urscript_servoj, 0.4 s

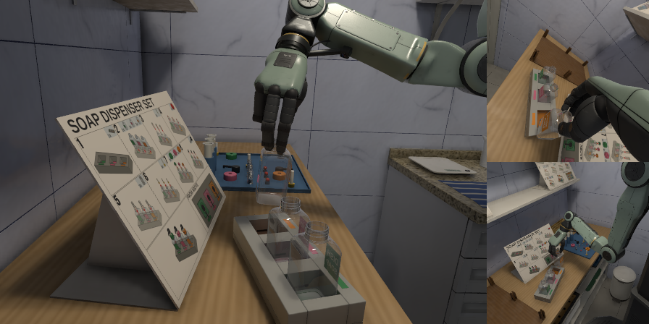R joints -7 3 108 36 -100 -79, 471 163 202, 12 -1 -99, -5 100 -2, 24, tips 20 35 148, 30 78 150, 8 78 150, -14 51 67. Torso joints 834. Base. Camera 295 766 341, 36 -89 -28, -92 -39 4
servoj([-0.1143, 0.0586, 1.8878, 0.6296, -1.7485, -1.3718])
rq_move(202)
set_thumb([0.020, 0.035, 0.148])
set_index([0.030, 0.078, 0.150])
set_middle([0.008, 0.078, 0.150])
set_ring([-0.014, 0.051, 0.067])
set_torso([0.834])
set_base([0.000, 0.000, 0.0000])

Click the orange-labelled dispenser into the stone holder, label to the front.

servoj([-0.2165, 0.0952, 1.8111, 0.6246, -1.7787, -1.4835])
rq_move(234)
set_thumb([0.020, 0.042, 0.147])
set_index([0.030, 0.074, 0.149])
set_middle([0.008, 0.075, 0.149])
set_ring([-0.014, 0.051, 0.068])
set_base([0.000, 0.000, 0.0003])
